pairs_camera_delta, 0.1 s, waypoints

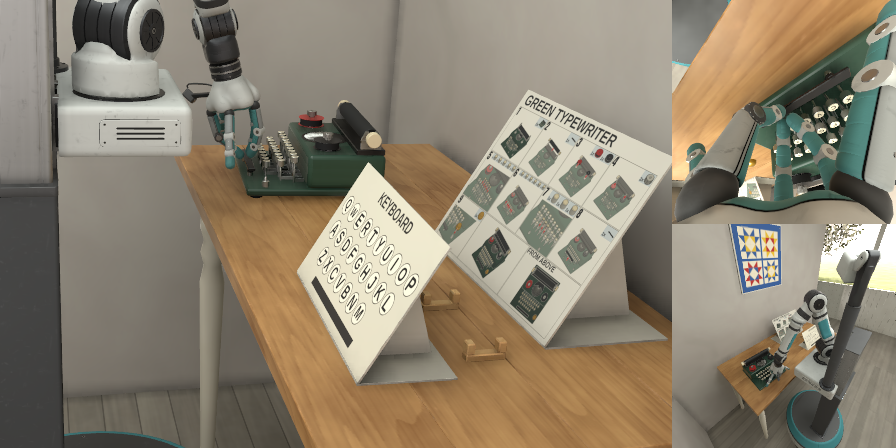R -178 -144 1959, 19 91 37, 96 -24 11, 6, tips 0 -10 147, 113 -37 129, 7 8 147, -7 9 147, -113 -37 129. Base. Camera 580, 7 -94 -33

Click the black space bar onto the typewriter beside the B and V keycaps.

position x=-3 y=-2 z=+9 rotation rx=+0.3 ry=+0.1 rz=+0.0 grip=-2 thumb thumb_x=+0 thumb_y=+0 thumb_z=+0 index index_x=+0 index_y=+0 index_z=+0 middle middle_x=-1 middle_y=+0 middle_z=-1 ring ring_x=+1 ring_y=-1 ring_z=+0 little little_x=+0 little_y=+0 little_z=+0 | base forward=+0 left=+0 turn_left=+0.0
